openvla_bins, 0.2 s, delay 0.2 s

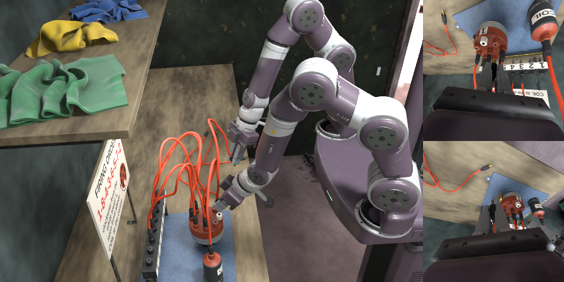R 74 59 1212, -26 83 50, 53 55 -64, 14. L 25 188 1094, -47 52 72, -47 54 -70, 13. Base. Camera 1831, -6 -81 -58

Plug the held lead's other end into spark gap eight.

124 126 134 134 128 143 1 127 134 134 128 128 128 0 128 128 128
